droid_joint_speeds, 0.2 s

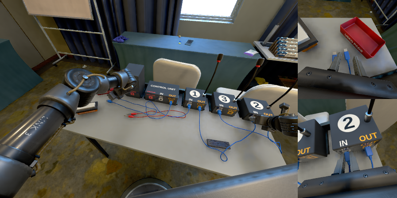R joints 69 102 -106 113 -17 -27 -70, 374 -661 51, 57 -27 -77, -42 -91 0, 15. L joints 86 -11 -129 45 -71 -19 18, 712 152 35, 50 48 -72, 70 -72 0, 36. Torso joints 696. Base. Head -9 48. Camera 128 -13 610, 66 -11 -74, -16 -99 0

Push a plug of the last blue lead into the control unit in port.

[0.01, -0.10, 0.00, -0.14, 0.03, 0.04, -0.01, 1.00, -0.28, -0.01, 0.27, -0.57, 0.09, -0.21, -0.51, 0.68, 0.003, 0.000, 0.000, 0.00, 0.00, 0.00]
